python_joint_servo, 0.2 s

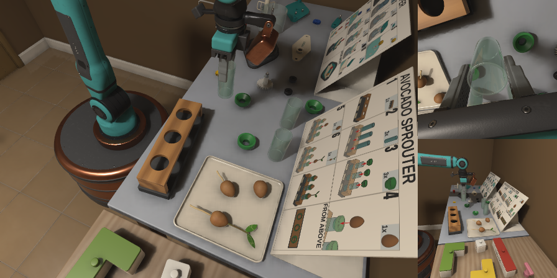R joints 10 -3 94 0 89 -10, 619 -96 1048, 0 0 -100, 0 100 0, 44. Camera 762 -615 1474, -20 56 -80, 94 35 1
arm.servo_j([0.170, -0.052, 1.636, 0.001, 1.552, -0.170])
arm.gripper.move(0.044)

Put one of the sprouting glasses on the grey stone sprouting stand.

arm.servo_j([0.288, -0.143, 1.721, -0.005, 1.562, -0.288])
arm.gripper.move(0.035)
